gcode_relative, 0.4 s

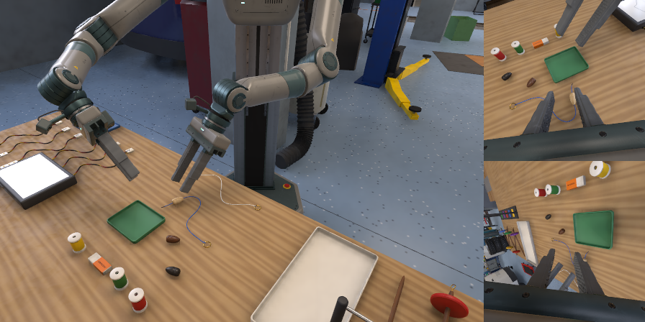R 742 -336 137, 36 61 -71, -63 -40 -66, 40. L 708 -228 82, 35 -51 -79, -82 -57 0, 43. Camera 1314 -65 575, -82 0 -57, -1 100 0

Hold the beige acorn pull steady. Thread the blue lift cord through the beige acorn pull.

T2 G91 G1 X2.1 Y1.7 Z6.7
